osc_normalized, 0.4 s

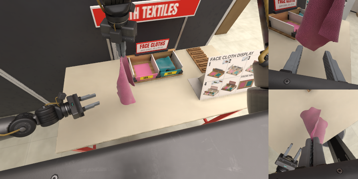R 484 -41 412, 0 0 -100, -42 -91 0, 3. L 423 131 191, 33 -91 -26, -94 -34 0, 44. Base. Head -12 58. Camera 118 -14 721, 52 -11 -85, -21 -98 0

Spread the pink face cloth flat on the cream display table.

[0.000, 0.000, 0.000, 0.000, 0.000, 0.000, 0.99, 0.000, 0.000, 0.000, 0.000, 0.000, 0.000, 0.20, 0.000, 0.000, 0.000, 0.000, 0.000]
